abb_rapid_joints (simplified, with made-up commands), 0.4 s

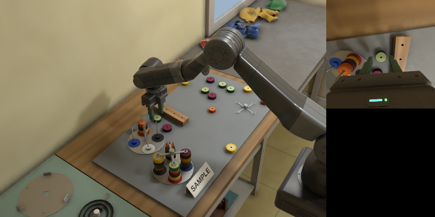R joints -8 65 49 0 66 10, 740 30 46, 0 0 -100, -5 -100 0, 47. Torso joints 449. Base. Camera -3 862 983, 50 -59 -63, -79 -60 -6
MoveAbsJ [-7.9,64.7,49.3,0.3,66.0,10.5], v10, fine, tool0;
g_MoveTo 47.1;
Set_torso [449.3];
Set_base [0.0,0.0,0.0];

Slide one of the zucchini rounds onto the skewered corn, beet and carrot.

MoveAbsJ [-7.8,66.0,49.5,0.3,64.6,10.8], v50, fine, tool0;
g_MoveTo 43.1;
